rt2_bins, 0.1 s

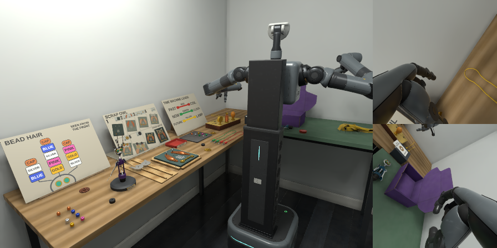R 497 -293 1157, 41 -8 -91, 37 93 9, 14, tips 18 25 107, 26 68 109, 6 43 75, -13 40 66. L 441 578 993, -22 20 -95, -27 -95 -14, 71, tips 17 13 122, 29 -105 124, 6 -44 75, -13 -40 67. Base. Camera -1450 -410 1378, 77 57 -28, 58 -81 -4

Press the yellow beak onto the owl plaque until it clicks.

0 128 128 128 128 128 128 216 128 128 128 128 128 128 128 128 128 128 128 128 117 133 118 129 132 145 67 128 128 128 128 128 128 128 128 128 128 128 128 128 128 128
